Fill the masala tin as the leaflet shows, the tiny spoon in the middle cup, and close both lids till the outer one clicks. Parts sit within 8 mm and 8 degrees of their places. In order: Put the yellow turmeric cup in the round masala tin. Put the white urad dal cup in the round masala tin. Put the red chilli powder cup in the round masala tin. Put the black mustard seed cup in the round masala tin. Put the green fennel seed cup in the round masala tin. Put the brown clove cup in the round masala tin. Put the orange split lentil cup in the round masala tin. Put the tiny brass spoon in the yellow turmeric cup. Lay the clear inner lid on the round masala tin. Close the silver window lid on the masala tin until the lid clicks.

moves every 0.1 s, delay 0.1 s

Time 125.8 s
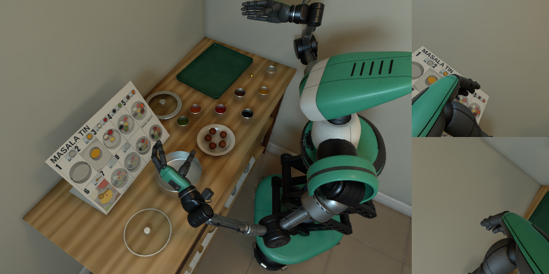C554 R541631488405496470470524592096t515488623i521606624m504606625r487607622l472604602e615696523 L475684372506498600593537495096t515512623i521394624m504394625r487393622l472396602e560748326

hold
Lm500502500
Li498500500m500519499r500511501l500502501
Li496500500m500544485r500542494l502524507
Li495500500m502555462r502563467l506554496
Lm502541456r503550448l507561468
Li498500500m502517469r502523457l504537454
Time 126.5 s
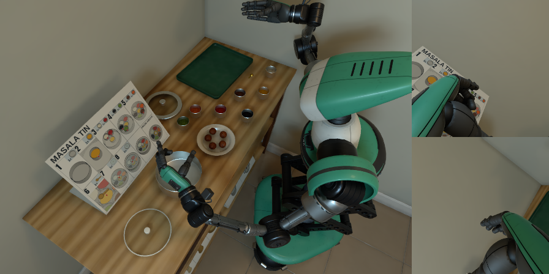C554 R541631488405496470470524592096t515488623i521606624m504606625r487607622l472604602e615696523 L475684372506498600593537495076t515512623i517395624m505448599r488450602l476438605e560748326

Ll502510464
Lm500501494l500500487
Lm500500496r500500498l501500495
Rm500498500 Lr500500498l500500498
Ri498500500m500481499r500489501l500498501 Lr500500498
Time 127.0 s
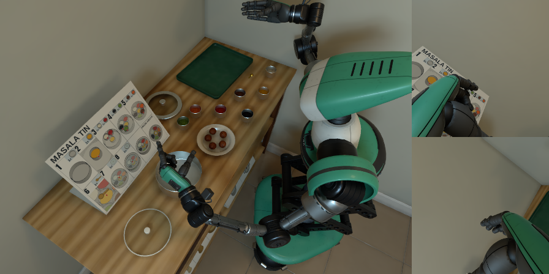C554 R541631488405496470470524592096t515488623i521606624m504606625r487607622l472604602e615696523 L475684372506498600593537495072t515512623i515395624m506457575r490461569l479462561e560748326

Ri496500500m500456485r500458494l502476507 Lr500500498l500500499
Ri495500500m502445462r502437467l506446496
Rm502459456r503450448l507439468
Ri498500500m502483469l505462455 Lr500499499
Rl501489465
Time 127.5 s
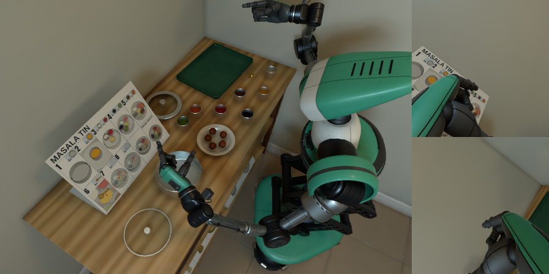C554 R541631488405496470470524592072t515488623i516604624m506545585r490540580l478541586e615696523 L475684372506498600593537495072t515512623i515395624m506456575r490461567l479461560e560748326

Rm500499494l500500486 Lr500499499
Rm500500496r500500495l501500495
Rl501501496 Le502498488
Rr500501497l500501497 Le505494470
Le506489460
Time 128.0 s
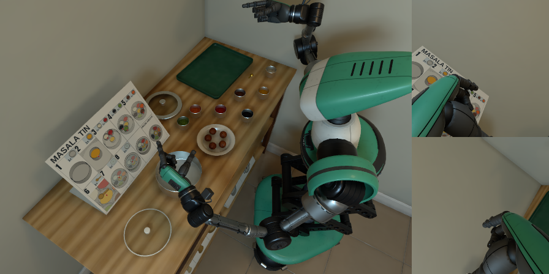C554 R541631488405496470470524592072t515488623i515605624m506544575r490540567l479539560e615696523 L475684372506498600593537495072t515512623i515395624m506456575r490460566l479461560e560747324

Le506485458
Le506482460
Le506480464
Le505478467
Le504477470
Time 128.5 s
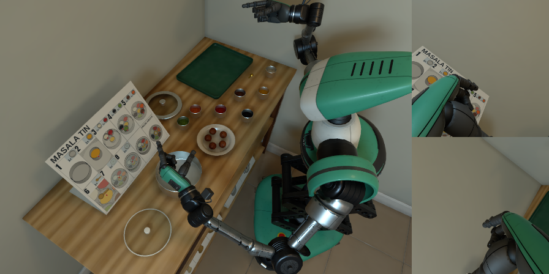C554 R541631488405496470470524592072t515488623i515605624m506544575r490541566l479539559e615696523 L475684372506498600593537495072t515512623i515394624m506456575r490460566l479461560e563739303

L500500499e503477474
L500500499e502478477
Le502484485
hold
R501499500
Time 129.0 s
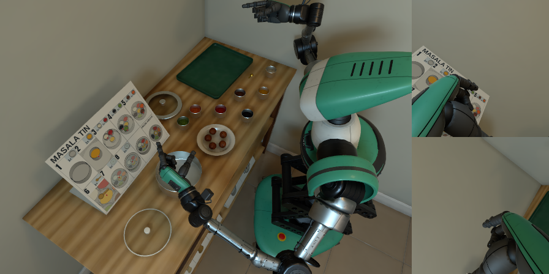C554 R541631488405496470470524592072t515488623i515605624m506544575r490541566l479539559e615696523 L475684372506498600593537495072t515512623i515394624m506456575r490460566l479461560e564728290

hold
hold
hold
B503506494
B508516482
B514528468
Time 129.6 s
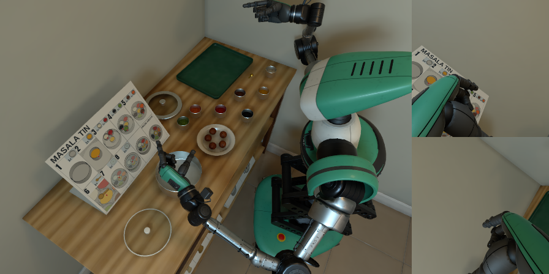C554 R542631488404496471471524593072t515488623i515606624m506544575r490541566l479539559e616696522 L474684374508499600593537493072t515512623i515394624m506456575r490460566l479461560e563727290

B519538457
B524547448
B527552441
B529554437
B529554438
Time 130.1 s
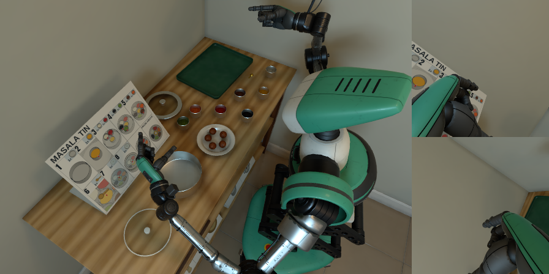C554 R545631481401496489488524596072t515488623i515606624m506544575r490541566l479539559e623696503 L457684380526498597590537477072t515512623i515394624m506456575r490460566l479461560e532727283

B527551442
B524545448
B519537458
B513527471
B506514485
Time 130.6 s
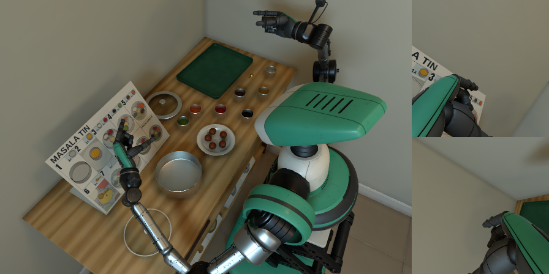C554 R545631474400496508507524597072t515488623i515606624m506544575r490541566l479539559e627696480 L440685392543498590584537460072t515512623i515394624m506456575r490460566l479461560e495727283

hold
hold
hold
hold
hold
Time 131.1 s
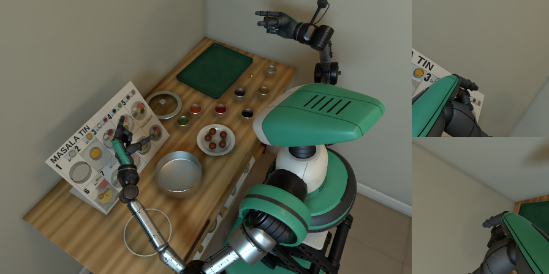C554 R546631474401496509508524597072t515488623i515606624m506544575r490541566l479539559e628696477 L440684394545498589583537459072t515512623i515394624m506456575r490460566l479461560e490727283

hold
hold
hold
hold
R500501500
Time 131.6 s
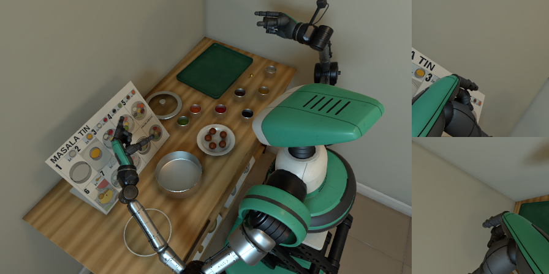C554 R546631474401496509508524597072t515488623i515606624m506544575r490541566l479539559e628696477 L440684393545498589583537459072t515512623i515394624m506456575r490460566l479461560e490727283

R503508502500498497500t500506501i500495501
R506517505500495494500t500511501i500489501
R508527509500492490500t500512501i500488501
R510533512501490487500t500510501i500494501
R511537512502489486500t500510501i500490501m500500499r500500499
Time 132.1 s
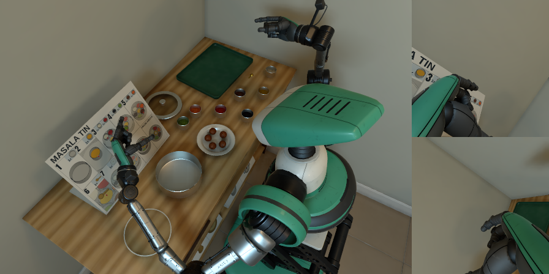C554 R549640476400507501502523597054t515499624i516594625m506544575r490541566l479539559e622706477 L439684393545498589583537459072t515512623i515394624m506456575r490460566l479461560e490727283

R511538512502489486500t500502500i500497500e499533487
R511539512503489486500t500502499i500498499e514527483
R511539511504490486500t500506500i500495500e518523482
R511539511504490486500t501519499i501482499m500500497r500500497l501501498e516520483
R510539511504489486500t500499500i499500500m500500501r500500501l501500500e518516482
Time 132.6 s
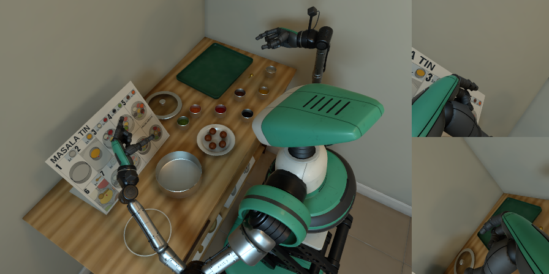C554 R555662481407532482488520597041t515508625i516586626m506544574r490540566l479539559e622724470 L440684393545498589583537459072t515512623i515394624m506456575r490460566l479461560e490728283

R510539511505489486500i499507500r500500501l500500501e521514481
R510539511506489486500m500500502e519512481
R510539510507489487500e515512482
R509540510508489488500e518509481
R508541510508489488500e516508482
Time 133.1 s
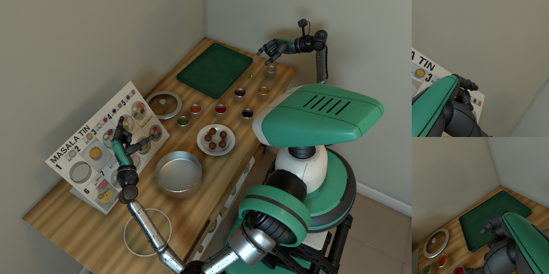C554 R561684487423556469472515595046t515505625i515588626m506544574r490540566l479539560e631732459 L440684393545498589583537459072t515512623i515394624m506456575r490460566l479461560e490727283

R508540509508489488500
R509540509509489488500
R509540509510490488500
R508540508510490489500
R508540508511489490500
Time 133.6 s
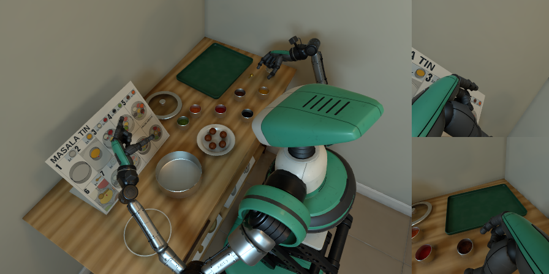C554 R566707492445576466456508589046t515505624i515588626m506544574r490540566l478539560e637737450 L439684393545498589583537459072t515512623i515394624m506456575r490460566l479461560e490727283

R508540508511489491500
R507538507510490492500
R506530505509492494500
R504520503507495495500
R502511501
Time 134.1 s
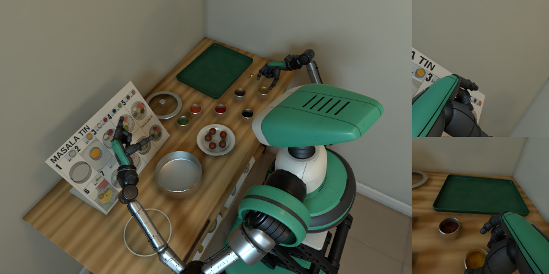C554 R571727496462588472441500581046t515505624i515588626m506544574r490540566l478539560e640742441 L439684393545498589583537459072t515512623i515394624m506456575r490460566l479461560e490728283

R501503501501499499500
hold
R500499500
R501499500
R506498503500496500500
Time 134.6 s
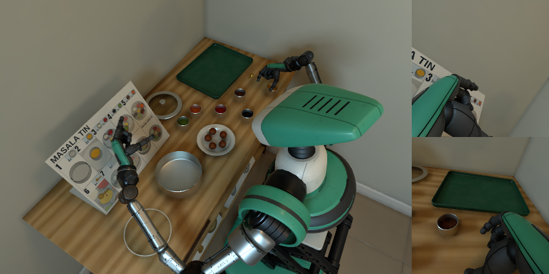C554 R571728496464589473440500580046t515505624i515588626m506544574r490540566l478539560e641742440 L439684393545498589583537459072t515512623i515394624m506456575r490460566l479461560e490728283

R512496506500492500500
R519497511500488501500
R523499514500485501500
R521503511499487500500
R515504508500491500500
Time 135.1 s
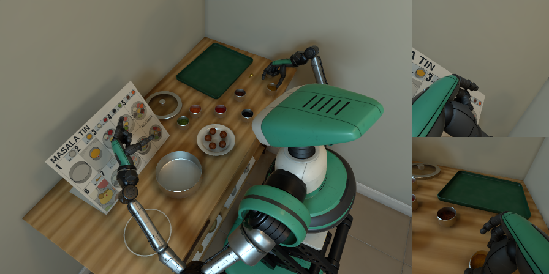C554 R580727500469589467426499567046t515505624i515588626m506544574r490540566l478539560e641740443 L439684393545498589583537459072t515512623i515394624m506456575r490460566l479461560e490728283

R507503504500495500500
R502500501
hold
hold
R501507500
R501515500500500499500
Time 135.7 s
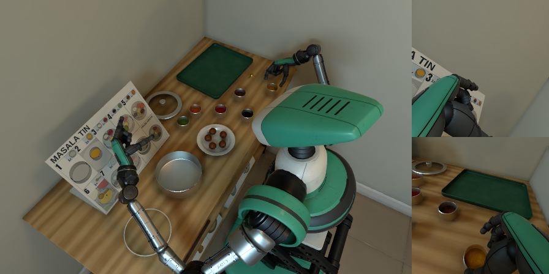C554 R583728502471589464421500562046t515505624i515588626m506544574r490540566l478539560e641738445 L439684393545498589583537459072t515512623i515394624m506456575r490460566l479461560e490728283

R501519500
R501520500t499503500i500499500
R501518500t499505500i500497500
R500515500t500505500
R500508500t500504500i500497500
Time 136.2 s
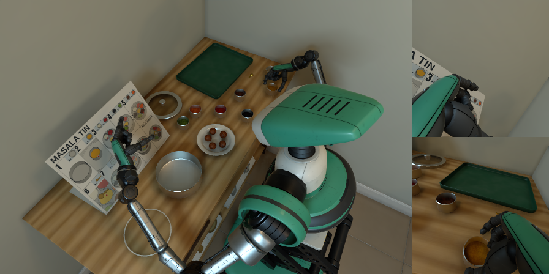C554 R583738502472589464421500562043t515508624i515587626m506544574r490540566l478539560e641741440 L439684393545498589583537459072t515512623i515394624m506456575r490460566l479461560e490728283

R500503500t500504500i500496500
hold
Rt500503500i500496500
Rt500503500i500496500
Ri500496500
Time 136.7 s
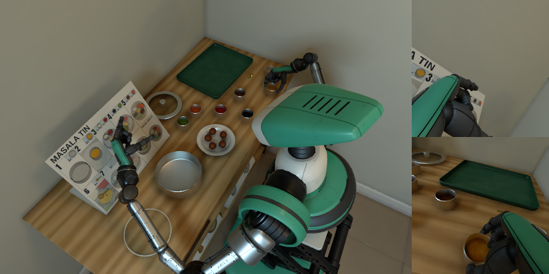C554 R583740502472589464421500562035t515513625i515581626m506544574r490540566l478539560e641742439 L439684393545498589583537459072t515512623i515394624m506456575r490460566l479461560e490728283

hold
Rt501508499i501492499m500500498r500500498l500500498e495503501
R500499500t501514498i501487498m500500497r500500497l501500497e487508502
Ri501487498m500500497e483510502
R500492500t501516498i501485498m500500497r500500497l501501497
R499480500m500500497r500500497e505491509
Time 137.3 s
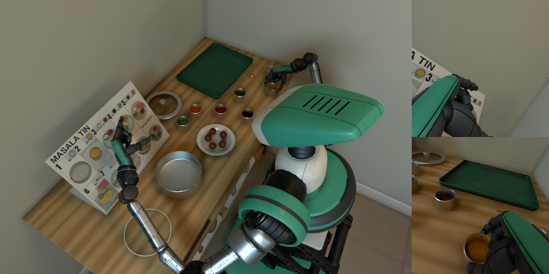C554 R583740502472589464422500562032t515514624i515580625m506544571r490540563l479539557e637745440 L439684393545498589583537459072t515512623i515394624m506456575r490460566l479461560e490727283

R489472499m500500497l500500498e514481514
R473469496500501500500i502485498m500500497r500500497l500500498e508481519
R459472495500502500500
R451477494500503500500m500500497r500501497l500501498
R449480494
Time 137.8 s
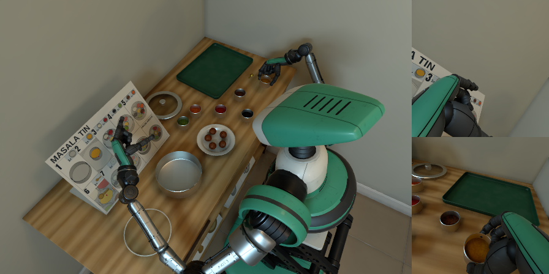C554 R570726501472589465423501563032t515515624i515580625m506544567r491540559l479540554e639737448 L440684393545498589583537459072t515512623i515394624m506456575r490460566l479461560e490727283

R449481494500502501500m500500497r499501498l500501498
R449481494500503501500
R449481494500503501500
R448481493500503501500m500501499r500501499l500501499e484473528
R448481493
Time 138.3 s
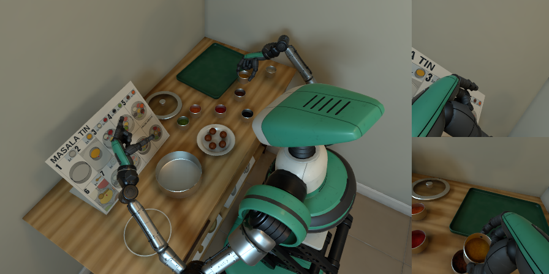C554 R542716498471589466425501566032t515515624i515580625m506544564r490541557l478541551e633726463 L440684393545498589583537459072t515512623i515394624m506456575r490460566l479461560e490727283

R452483492501502501500
R459486492501502501500
R464487492500502501500
R468488492500502502500e491462513
R472490493500502502500e484485509
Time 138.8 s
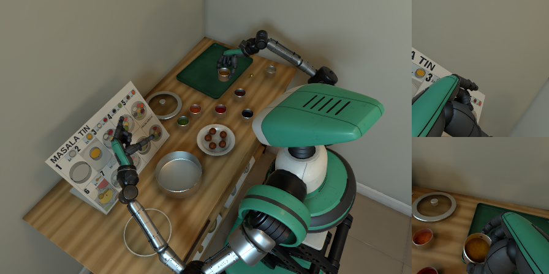C554 R519708494471590467427502569033t515515624i515580625m506545563r490542556l478542551e627705476 L439684393545498589583537459072t515512623i515394624m506456575r490460566l479461560e490727283

R474491492500502501500e472507507
R472491491
R465489487501502501500
R457488481501502501500
R453487474501502500500
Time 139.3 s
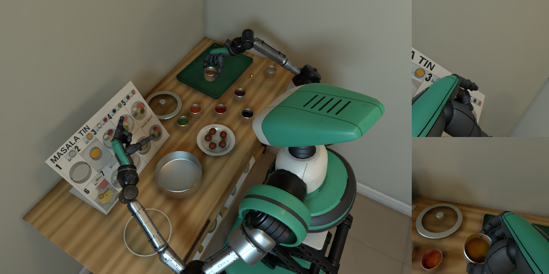C554 R503703489468589468430501571033t515515624i515580625m506545563r490542556l478542551e610706480 L440684393545498589583537459072t515512623i515394624m506456575r490460566l479461560e490727283

R453487471500502500500
R456489468500502501500
R459492465501502501500
R462494461501502501500
R465496458
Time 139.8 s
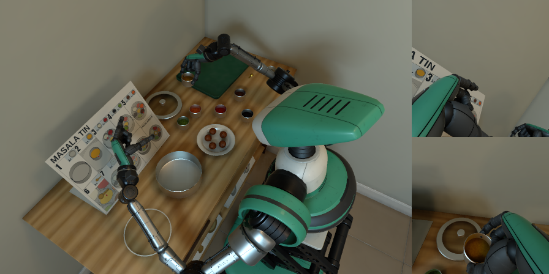C554 R479698473467589469432501573033t515515624i515580625m506545563r490542556l478542551e582707477 L439684393545498589583537459072t515512623i515394624m506456575r490460566l479461560e490727283

R470499454500502500500e467496487
R476503451500502500500
R483506449500502501500
R489508447500502501500
R494510446
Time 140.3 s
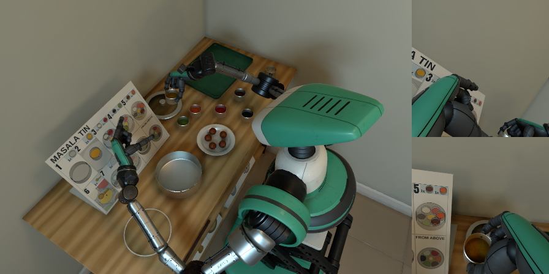C554 R465700447466589470435500576033t515515624i515580625m506545563r490542556l478542551e563706470 L439684393545498589583537459072t515512623i515394624m506456575r490460566l479461560e490727283

R498512446500501500500
R502514447500501500500e483505484
R505515447500502500500e483505484
R508516448e483506482
R509516448500501500500e483507480
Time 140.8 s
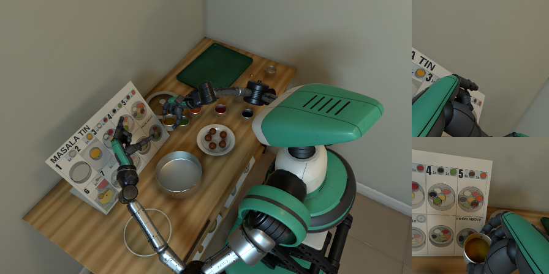C554 R464707419465589472437500578033t515515624i515580625m506545563r490542556l478542551e553709461 L439684393545498589583537459072t515512623i515394624m506456575r490460566l479461560e490727283

R511516449500501500500e484506478
R513517449500501499500e485498482
R514517451499501499500e485485488
R515517453500501500500e484477490
R513515462500501500500e486479490
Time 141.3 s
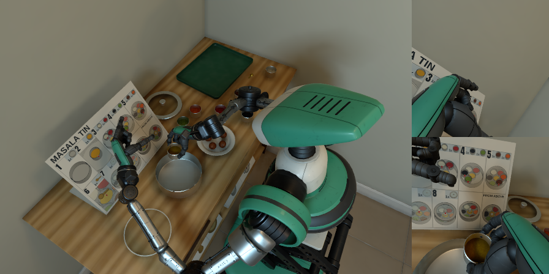C554 R470717392464589472439500579033t515515624i515580625m506545563r490542556l478542551e545709452 L439684393545498589583537459072t515512623i515394624m506456575r490460566l479461560e490727283

R510511472e489483491
R505505485e494490494
R502501495e498496498
hold
hold
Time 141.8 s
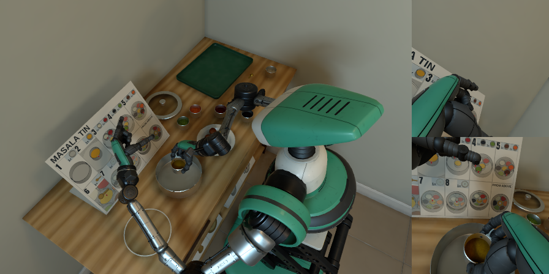C554 R473721381464589473440500580033t515515624i515580625m506545563r490542556l478542551e540702448 L439684393545498589583537459072t515512623i515394624m506456575r490460566l479461560e490727283

R499509500e501497502
R498519500e502495504
R499521501e502499503
R500519501e502505502
R500521500e503510501
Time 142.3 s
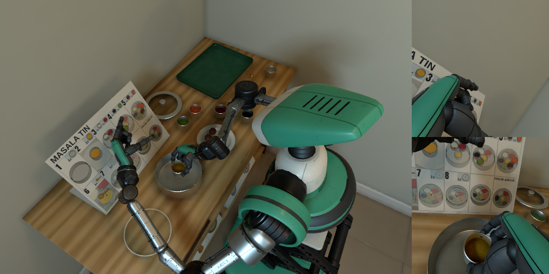C554 R473728381464589473440500580033t515515624i515580625m506545563r490542556l478542551e540701450 L439684393545498589583537459072t515512623i515394624m506456575r490460566l479461560e490727283

R500522500e503510500
R501523500e503509500
R501521500
R500513500
R500504500500501500500
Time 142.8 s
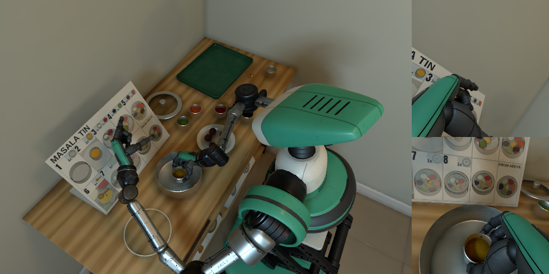C554 R473739381464589473440500580033t515515624i515580625m506545563r490542556l478542551e542706450 L439684393545498589583537459072t515512623i515394624m506456575r490460566l479461560e490727283

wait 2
Rt501511499i501489499r500501500
Rt500504500i500496500
Rt500499500i500501500r500499500
Rt500499500i500501500r500499500
Rt500498500i500502500
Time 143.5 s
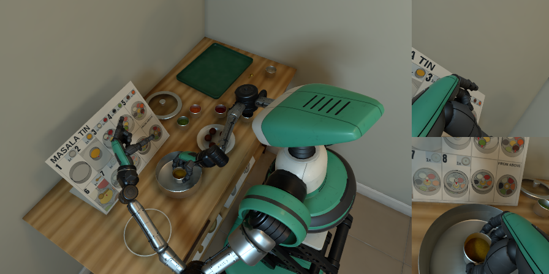C554 R473740381464589473440500580035t515513624i515581625m506545563r490542556l478542551e542706450 L439684393545498589583537459072t515512623i515394624m506456575r490460566l479461560e490727283

hold
R500498500
R500488500t500499500m500500501
R501476502t500497500i500502500m500499505r500498503l500499501
R504467513t500494500i500506500m500498507r500499506l501498505e503485510
R508466526500501500500m500499507r500499505l500498504e511484520
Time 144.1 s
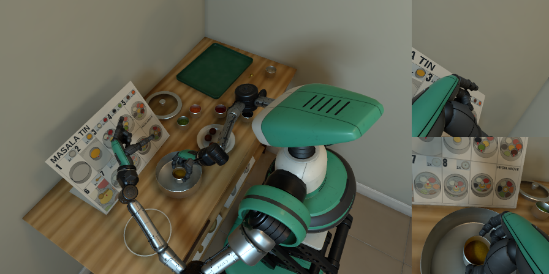C554 R473735381464589473440500580038t515511625i515583625m506544565r490541557l478542551e542705450 L439684393545498589583537459072t515512623i515394624m506456575r490460566l479461560e490727283

R511473539t500496500m500500506l501498506e521489529
R514483547499502500500r500500502e530495535
R515489551r500500502l501500504e537498536
R515490551500502501500m500500501r500500502l500500502e540498533
R516491551500502501500m500500501r500500502e543497530
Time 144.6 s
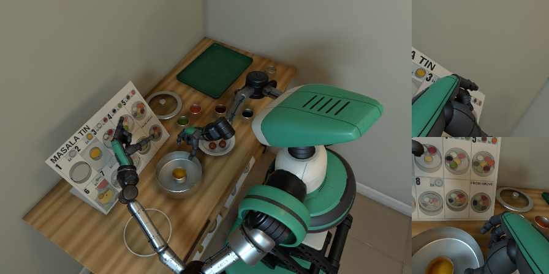C554 R479723402463589473442501582046t515505625i515588625m506544573r490540563l479539558e554700465 L439684393545498589583537459072t515512623i515394624m506456575r490460566l479461560e490728283

R517491550500502500500r500500502e545496527
R518491550500502500500r500500502e547495523
R520493550500503500500e550495520
R522494549e552495516
R523494549500502500500e555493512
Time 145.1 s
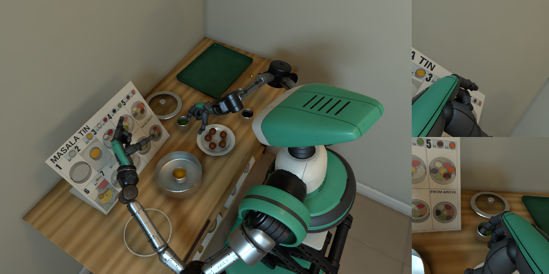C554 R489718429460588475446500584046t515505625i515588625m506544574r490540566l479539559e580698479 L439684393545498589583537459072t515512623i515394624m506456575r490460566l479461560e490727283

R525495548499502500500
R526496547499502500500
R528497547500502500500
R529498546500502500500
R530499545500503500500
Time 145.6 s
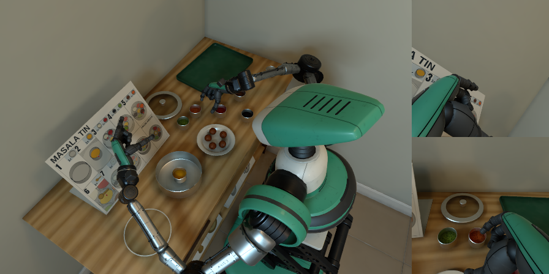C554 R503716455459588475448500586046t515505625i515588625m506544574r490540566l479539559e610694482 L439684393545498589583537459072t515512623i515394624m506456575r490460566l479461560e490727283

R530499545
R532500544500502500500
R533501543500502500500
R534502542500503500500e539487478
R536503541
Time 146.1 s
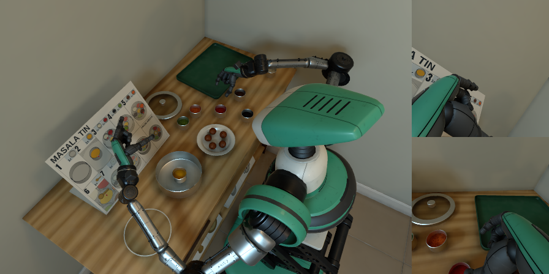C554 R520716478458588477452500588046t515505625i515588625m506544574r490540566l479539559e637685473 L439684393545498589583537459072t515512623i515394624m506456575r490460566l479461560e490727283

R537504541500502500500
R538505539500503500500
R538505538
R539506537500502500500
R540507536500502499500e516497482
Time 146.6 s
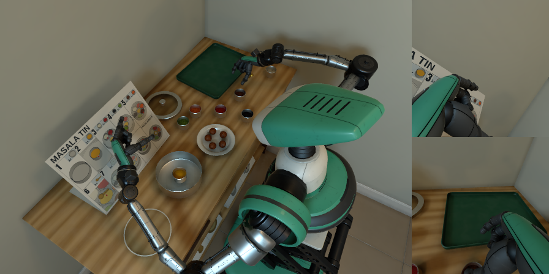C554 R540718500457588479455500589046t515505625i515588625m506544574r490540566l479539559e652679460 L439684393545498589583537459072t515512623i515394624m506456575r490460566l479461560e490727283

R541508536501503499500e513500485
R541508535e511501487
R542508534500502500500e509502489
R543510533500502499500e507504491
R542509532501502499500e506506493
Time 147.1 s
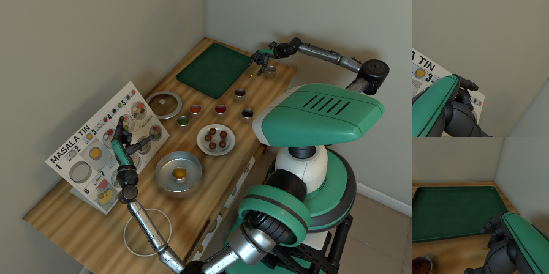C554 R562722518457588480459500591046t515505625i515588625m506544574r490540566l479539559e659679452 L440684393545498589583537459072t515512623i515394624m506456575r490460566l479461560e490727283

R541509531501502499500
R539509528500502500500
R532508522500502500500
R523505516
R512502509500501499500
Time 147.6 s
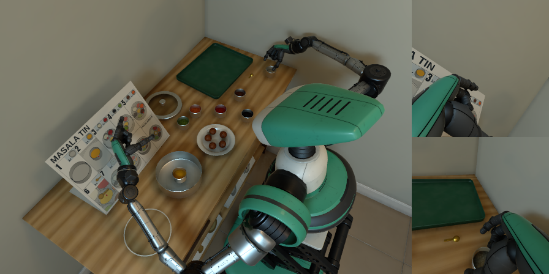C554 R583727533456588482462500592046t515505625i515588625m506544574r490540566l479539559e661682450 L440684393545498589583537459072t515512623i515394624m506456575r490460566l479461560e490727283

hold
hold
hold
R500507498
R500514497
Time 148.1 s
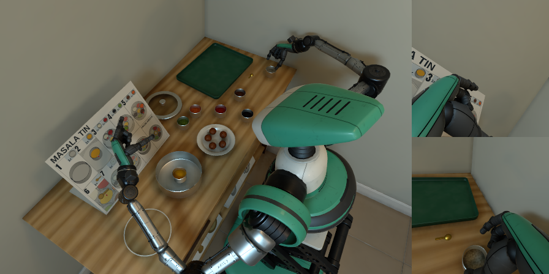C554 R586728536457588482463500593046t515505625i515588625m506544574r490540566l479539559e661682450 L439684393545498589583537459072t515512623i515394624m506456575r490460566l479461560e490727283

R500519498
R501520499t500502500i500497500
R501518499t500504500i500495500
R500514500501500500500i500495500
R500508500t500504500i500495500
